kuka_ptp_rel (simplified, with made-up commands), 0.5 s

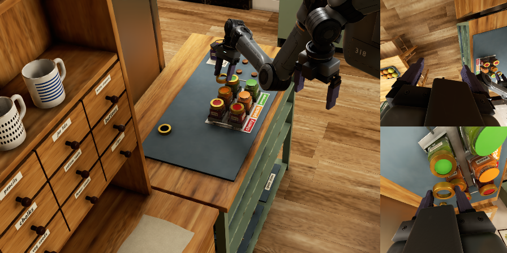R joints 16 15 110 88 2 -106 64, 69 -693 136, 39 4 -92, -9 100 0, 54. L joints 152 1 -115 115 -38 46 -147, 315 -56 527, 0 0 -100, 0 -100 0, 94. Torso joints 639. Base. Camera 1152 520 1333, -44 -60 -67, -76 64 -8

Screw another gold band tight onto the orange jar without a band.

R: PTP_REL {A1 -0.17, A2 0.59, A3 -0.07, A4 -0.43, A5 0.00, A6 0.00, A7 0.05}
R: GRIP(43.0)
L: PTP_REL {A1 -0.15, A2 -0.21, A3 0.23, A4 -0.22, A5 0.09, A6 -0.05, A7 0.27}
SET_base({forward 34.0, left 95.7, turn_left -3.52})
